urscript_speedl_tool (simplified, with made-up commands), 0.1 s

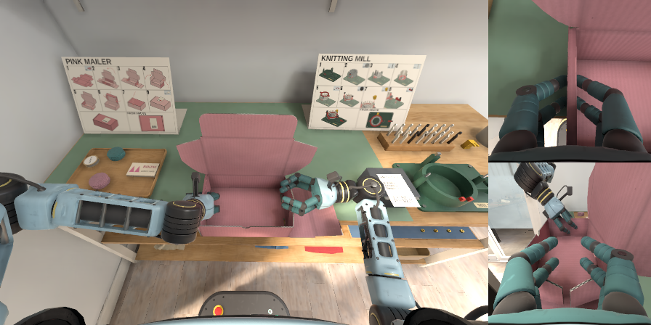R 119 475 268, -100 10 0, 0 0 100, 32, tips 18 -24 131, 19 24 131, -19 24 131, -19 -25 132. L -122 529 277, 0 79 62, 100 0 0, 3, tips 19 11 128, 19 -8 127, -19 -9 127, -19 11 127. Base. Head 0 51. Camera 1372, 0 78 63, 100 0 0

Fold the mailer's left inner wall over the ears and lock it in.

right: speedl(in_tool([0.000, 0.000, 0.000, 0.00, 0.00, 0.00]), a=5)
right: rq_move(180)
right: set_thumb([0.000, 0.000, 0.000])
right: set_index([0.000, 0.000, 0.000])
right: set_middle([0.000, 0.012, 0.002])
right: set_ring([0.000, 0.013, -0.002])
left: speedl(in_tool([-0.037, -0.001, 0.047, 0.00, 0.00, 0.00]), a=5)
left: rq_move(255)
left: set_thumb([0.000, 0.040, 0.020])
left: set_index([0.000, -0.050, 0.040])
left: set_middle([0.000, -0.050, 0.040])
left: set_ring([0.000, 0.050, 0.040])
set_base([0.000, 0.000, 0.00])
set_head([0.00, 0.00])
